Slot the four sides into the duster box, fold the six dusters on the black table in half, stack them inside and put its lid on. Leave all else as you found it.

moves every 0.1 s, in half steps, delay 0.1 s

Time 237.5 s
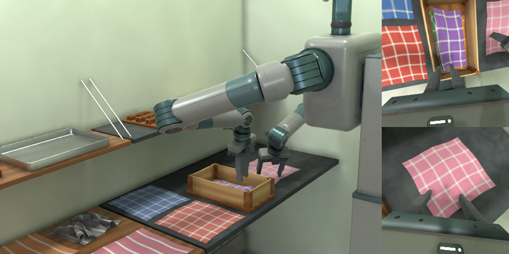C516 R584700744493586550599500513089e646615766 L546673676502598519564484575028e482589610

R510510419e453510486
R508510419496498499500e443506486
R509510423e441500489
R508510430494498500500e441498489
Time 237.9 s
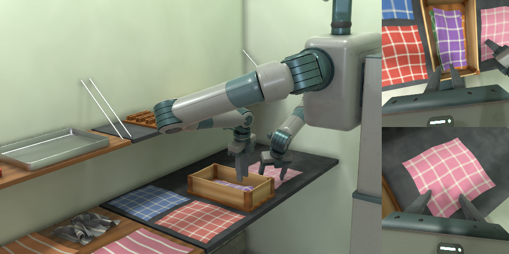C516 R585700734493586550599500514089e638616764 L546673676502598519564484575028e482589610

R509510440e448494491
R508510452e459496492
R507510465e476498494
hold
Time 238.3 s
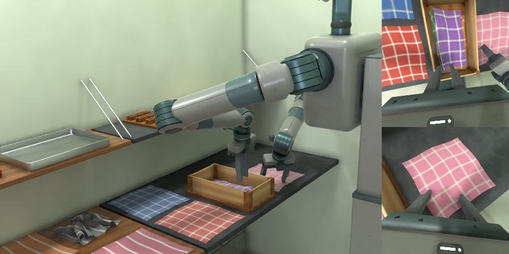C516 R585700727492586550599500515089e630615763 L546673676502598519564484575028e482589610

hold
hold
hold
R504492493493498498497 L504498501499498502504
R502476499489494499492 L509496504497498503507
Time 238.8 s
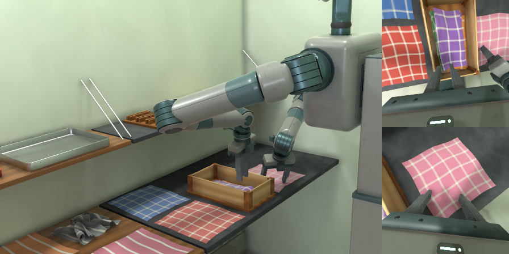C516 R585700726493587549599500515081e630615763 L546673676502598518564485575035e482589610

R492464523484484496500 L520494513493498504500
R478458551480476495495 L531492523491500504503
R468462568475470492500 L541494531489500505500
R464468576473466493494 L546494533489500505503
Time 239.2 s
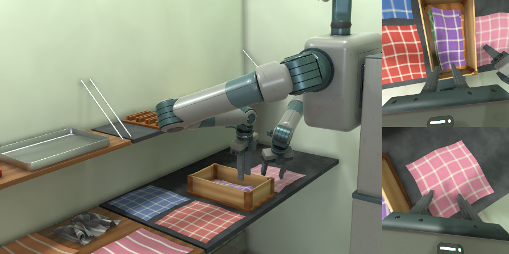C516 R583695731491591540597499525076e634604770 L550672679500599514564489576038e484590618

R462470576473464491500 L547496537489500505500e536498590
R462472574473464491494 L549496539489500505503
R461478572473464491500 L556496549489502505500
R463486572474462488493 L566498561490502503503
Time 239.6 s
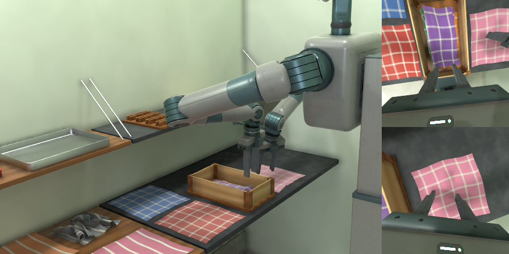C516 R577691744490596525590498544065e641590778 L557672685497600508564495577044e490590633

R464494569476462488500 L575498573492502502500
R466498569478462487494 L581500580494502500500
R467500564478462487500 L584500585496502499500e580508599
R470502560480464487500 L584504585496502499503e583506594
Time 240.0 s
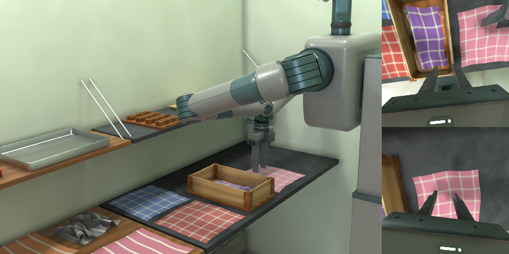C516 R572691755493599510579499561052e641581781 L569672698497600504565499576047e501592649

R475504548485472490500 L583514586498502499500
R482508534488478493500 L581524586498502499500
R489510520493486496500 L579534587497502497500
R495514512495492495500 L577540587
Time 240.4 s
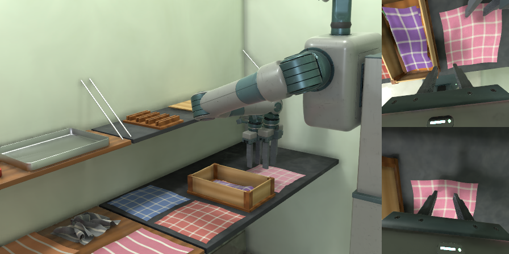C516 R568692761498600502570500572052e638579781 L581675712498600501566501575050e515594662

R498516507497494497500 L574544586499502496500e596526558
R497518505499496496500 L572550585e599526553
R497518503 L564562578501502498500e599530544
R498520501499498498500 L558574570
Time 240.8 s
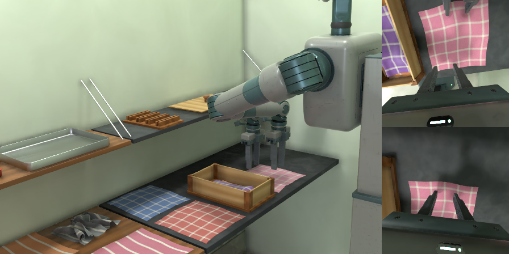C516 R568695763500600500568500574052e636580780 L593683726499600499566501575050e531598671

R498522501 L544582557502502499500
R500524500 L534584543
R500522500 L522572527
R499520498 L510558514
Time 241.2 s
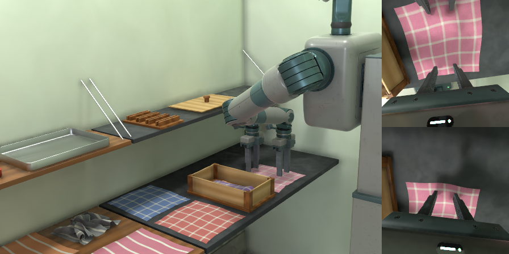C516 R567699763500600500567500574052e635583779 L599696734500600499567501574050e544605674

R499512498 L503536503
hold
L499506498
hold
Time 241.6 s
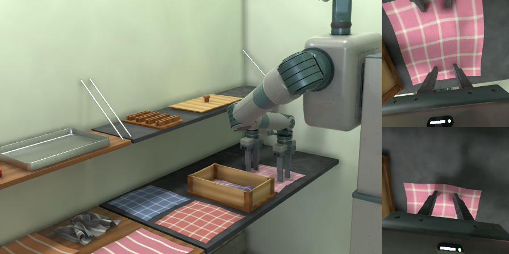C516 R567701763500600500567500574052e635584779 L599700735500600500567500574050e546607673

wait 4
L499498496
hold
hold
L499498496
hold
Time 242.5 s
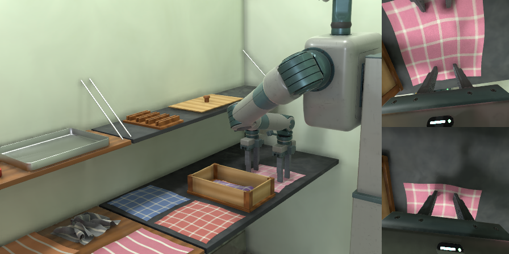C516 R567701763500600500567500574052e635584779 L599701734500600500567500574050e546608673

hold
R499500496
R497502495 L499502498
R496506493 L499504498
R496508493 L501506498
R499508496 L501506498
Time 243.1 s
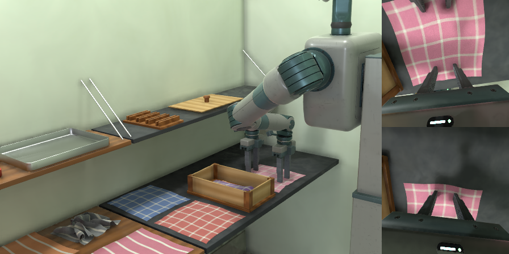C516 R567702763500600500567500574051e634584778 L599701734500600500567500574050e546608673

R501510496500500500497 L501508498
R501508496 L499510498
R501506496500500500490
hold
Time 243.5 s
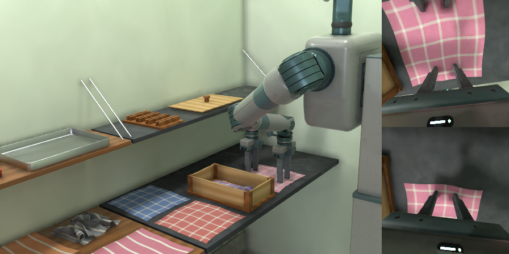C516 R566702762500600500567500574041e634585778 L599702734500600500567500574050e547608673

R502506499500500500509
hold
hold
hold
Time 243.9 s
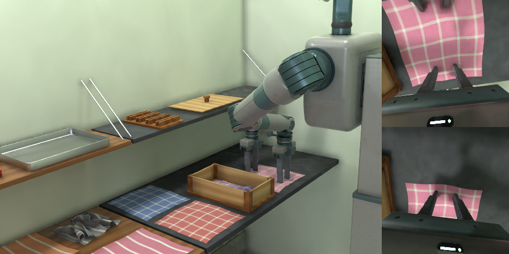C516 R566702762500600500567500574049e634585778 L599702734500600500567500574050e547608673

hold
R504506499500500500492 L499508496500500500490
L499506496500500500490
L499506496
hold
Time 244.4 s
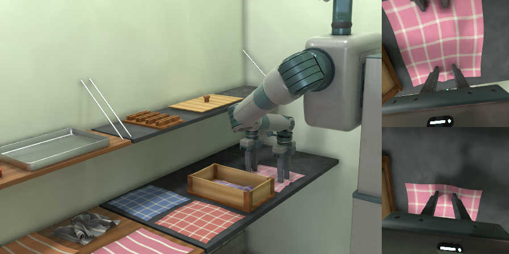C516 R566702762499600500567500574042e634585778 L599702734500600500567500574041e547608673

R504506499499500498490 L499504496500500500491
R504506499499500498490
L499506496
R503506497500500500500
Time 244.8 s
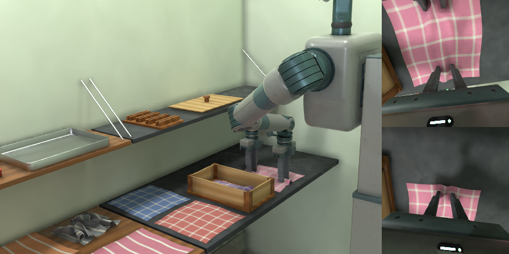C516 R566702763500600500567500574033e634585778 L599702734500600500567500574033e546608673

R503504497500500500492 L499506496500500500491
R503506497
hold
hold
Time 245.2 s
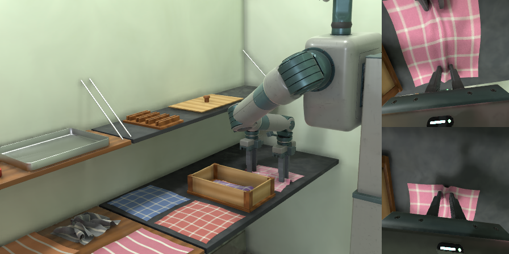C516 R566702762500600500567500574026e634585778 L599702734500600500567500574025e546608673

R503506497500500500490 L499506496500500500491
R503506497500500500490
hold
hold
R503508497499500498491 L499506496500500500491
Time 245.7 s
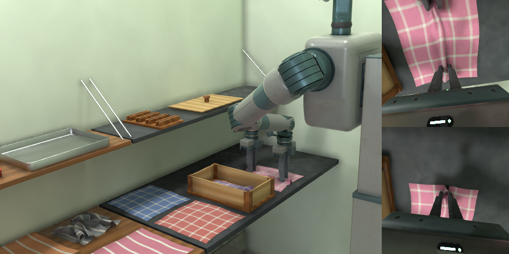C516 R566702762499600500567500574017e634585778 L599702734500600500567500574017e546608673

hold
R503506497
R504506499500500500500
L499506496500500500495
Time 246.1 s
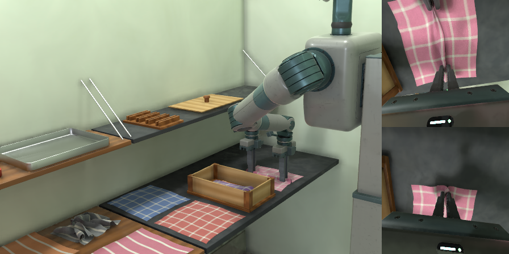C516 R566702762500600500567500574008e634585778 L599702734500600500567500574010e546608673

L499506496500500500495
L499506496500500500495
L499506496500500500495
hold
hold
hold
hold
R503508497
hold
hold
R504506499
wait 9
R503508497
hold
hold
R504506499
L499508496
hold
L499506496
hold
hold
hold
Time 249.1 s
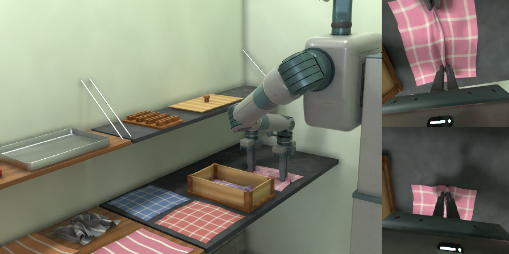C516 R566702762500600500567500574008e634585778 L599702734500600501567500574009e546608673

hold
hold
hold
hold
R503508497
hold
hold
R504506499
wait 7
R503508497
hold
hold
R504506499
L499508496
hold
L499506496
hold
hold
R503500497 L499500496
R503492497 L499492496
R501486498 L499486496
R501478498500500500495 L499478498
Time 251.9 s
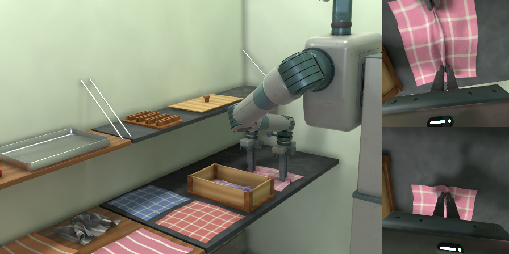C516 R567701762500600500567500574007e634584779 L599701734500600500567500574008e546608673

R501474498 L501474498
R501472498 L501472498
R499468498 L501468498
R499464498 L499464498
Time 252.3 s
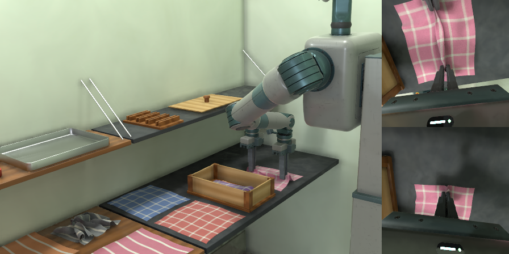C516 R567698762500600500567500574003e636582779 L599698734500600501567500574008e544607673

R499470498 L499470496
hold
hold
hold
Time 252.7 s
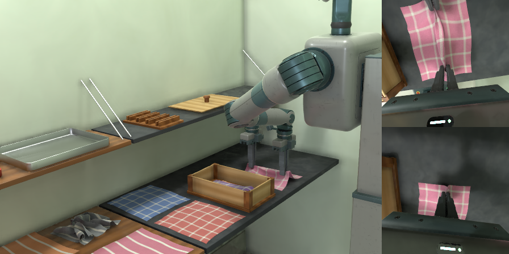C516 R567694762500600500567500574003e636580780 L599694734500600500567500574008e543605673

hold
R499472498502500501500 L499474498501498502500
R499448498 L499450498
R499426498 L499428498e483460515
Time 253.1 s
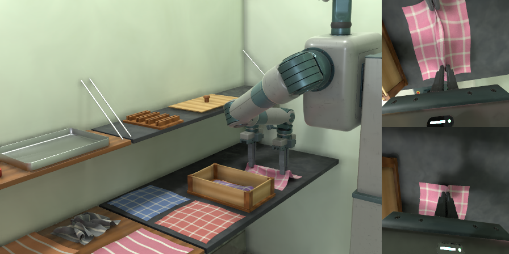C516 R567691763499600501567500574003e637579781 L599691734499600501567500575008e542604674

R501420496502498501500 L501420496501500502500
R497418495 L497418495
R494420491502498501500 L494418493503498503500
R489420488 L487420489
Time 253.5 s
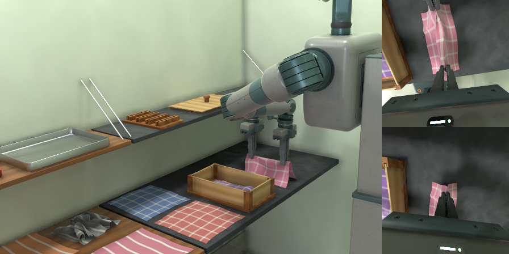C516 R566679762498600502567500575003e640572782 L598679734498600501566500575008e539597676

R483422484502500501500e495456505 L483422484
R478424481502500501500 L478424481501500502500
R471426477503498503500 L473426476501500504500
R468428473 L469428475e459456494
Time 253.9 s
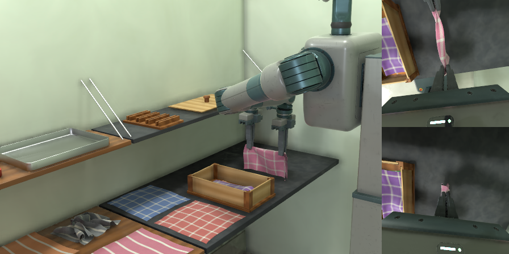C516 R563667760497600503566500575003e639565783 L595667732497600503566500575008e533591675

R465430470503498503500 L466430472503498503500e456458491
R463434468 L463434468e453460487
R460440467 L462440465501498504500
R457446462502500501500 L459448461
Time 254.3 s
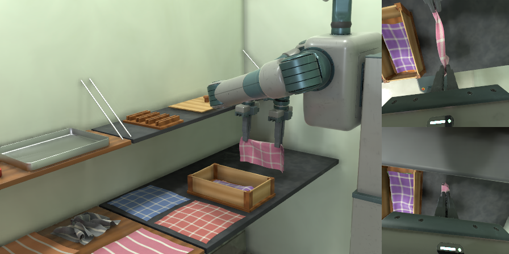C516 R558657756495600504566500575003e635560783 L590657728495600504565500576008e526585674

R454454458 L456454458
R452464453503498503500 L452464453501500502500
R451472449 L451472449
R448480445 L448480445502498501500
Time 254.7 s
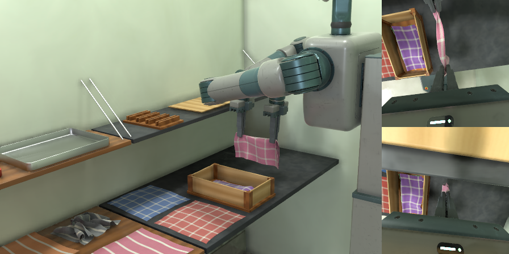C516 R550651749494600505565500576003e627558781 L583651721494600505565500576008e518581669

R445488440 L447488441
R444492438501500502500 L446492438501498502500
R444496438502500501500 L444496436e441492449
R444496438e428500469 L444496436
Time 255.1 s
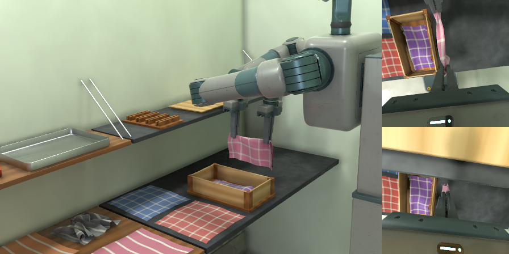C516 R542649740494600506565500576003e617558777 L574649712493600506564500576008e509581662

R444496438 L446496438501500502500
R447496440501498502500 L449496441
R452496444501498504500 L452496444
R462496456 L461496454
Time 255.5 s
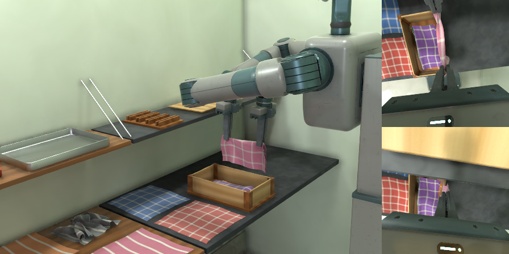C516 R533649731493600506565500576003e606558772 L566649703493600506565500576008e500580653

R470496466 L472496466
L484498479
hold
hold
